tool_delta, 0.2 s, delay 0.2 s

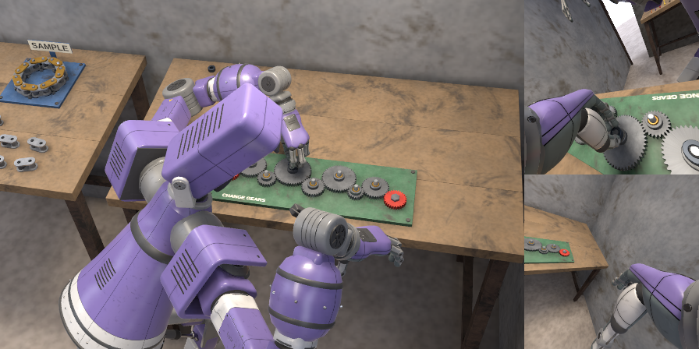R 125 1083 735, 0 100 0, 88 0 47, 96, tips 15 -12 123, 21 106 124, 4 106 125, -13 107 122. L -3 1326 1246, 2 100 -3, -45 4 89, 14, tips 15 -32 124, 24 -61 125, 6 -61 125, -10 -40 66. Base. Camera 1390, -5 74 67, 100 6 0

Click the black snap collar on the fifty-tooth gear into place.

L500500507500500500486t502482493i499507497m500508496r500500497 B500500500
